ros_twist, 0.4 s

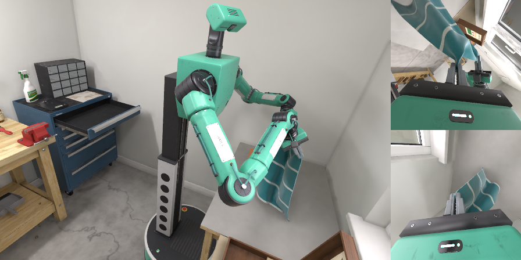R 546 -50 1251, 56 27 -78, -70 -35 -62, 3. L 470 147 1257, 13 -82 -56, 61 -38 70, 5. Base. Camera 384 -972 1740, -32 82 -47, 91 41 10

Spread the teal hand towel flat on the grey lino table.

right_twist: {linear: {x: -0.032, y: -0.041, z: 0.073}, angular: {x: 0.27, y: -0.08, z: -0.38}}
right_gripper: {position: 0.000}
left_twist: {linear: {x: 0.044, y: 0.014, z: 0.061}, angular: {x: 0.01, y: 0.00, z: -0.14}}
left_gripper: {position: 0.000}
cmd_vel: {linear: {x: 0.000, y: 0.000}, angular: {z: 0.000}}
